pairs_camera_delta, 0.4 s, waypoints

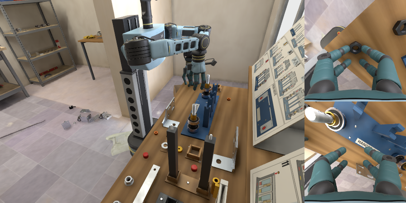R 234 -88 845, 9 83 55, 8 55 -83, 40, tips 18 -28 131, 19 28 131, -19 28 131, -19 -28 131. L 258 -124 1103, 10 83 55, 41 47 -78, 24, tips 19 21 130, 19 -20 130, -19 -18 129, -19 18 129. Base. Camera 543, -10 -83 -55

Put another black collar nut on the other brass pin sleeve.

R: position x=+0 y=+0 z=+0 grip=+1 thumb thumb_x=+0 thumb_y=-1 thumb_z=+0 index index_x=+0 index_y=+1 index_z=+0 middle middle_x=+0 middle_y=+0 middle_z=+0 ring ring_x=+0 ring_y=+1 ring_z=+0 | L: position x=+0 y=+0 z=+0 grip=-19 thumb thumb_x=+0 thumb_y=-23 thumb_z=-11 index index_x=+0 index_y=+35 index_z=-19 middle middle_x=+0 middle_y=+32 middle_z=-17 ring ring_x=+0 ring_y=-32 ring_z=-18 | base forward=+0 left=+0 turn_left=+0.0
